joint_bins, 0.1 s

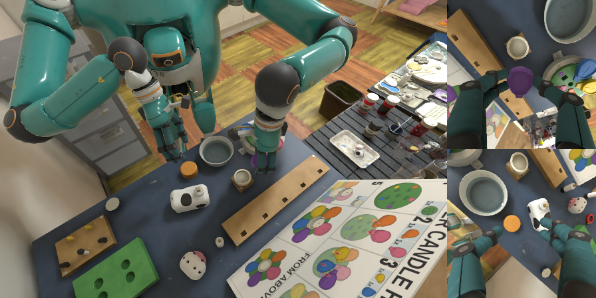R joints 68 33 -47 126 52 -104 100, 410 -10 134, 35 21 -91, 92 -27 29, 61, tips 0 -40 146, 12 38 147, -12 38 147. L joints 73 53 -49 101 78 -100 49, 483 186 111, 0 0 -100, -99 16 -1, 37, tips 0 27 145, 12 -27 147, -12 -27 146. Torso joints 463. Base. Camera 732 45 568, -55 10 -83, 23 97 -4

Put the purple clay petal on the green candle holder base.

128 128 128 128 128 128 128 123 128 128 128 128 128 128 128 128 128 119 133 131 143 127 129 169 44 128 128 128 128 128 128 128 128 128 128 128 128 128
